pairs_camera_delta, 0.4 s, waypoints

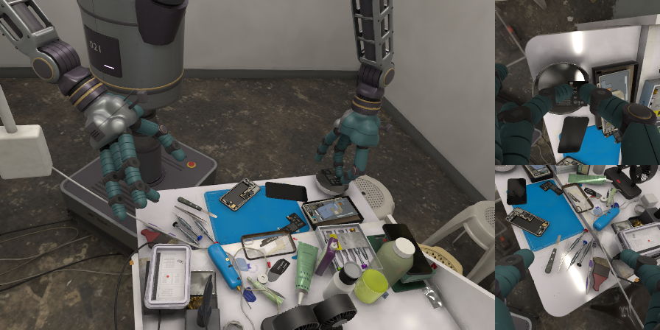R -214 17 863, 62 71 33, -19 55 -82, 149, tips 0 -90 232, 37 164 206, 0 87 234, -37 164 207. L 324 32 1127, -12 84 52, 22 53 -82, 10, tips 0 18 232, 37 -124 232, 0 -20 235, -37 -124 232. Camera 789, 16 -72 -67

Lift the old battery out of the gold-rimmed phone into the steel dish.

R: position x=+0 y=+0 z=+0 rotation rx=+0.0 ry=+0.0 rz=-0.1 grip=+1 thumb thumb_x=+0 thumb_y=-1 thumb_z=+0 index index_x=+0 index_y=+1 index_z=+0 middle middle_x=+0 middle_y=+0 middle_z=+0 ring ring_x=+0 ring_y=+0 ring_z=+1 | L: position x=-3 y=+13 z=+10 rotation rx=-0.1 ry=+0.1 rz=-0.2 grip=-10 thumb thumb_x=+0 thumb_y=-7 thumb_z=-3 index index_x=+0 index_y=-1 index_z=+0 middle middle_x=+0 middle_y=+11 middle_z=-4
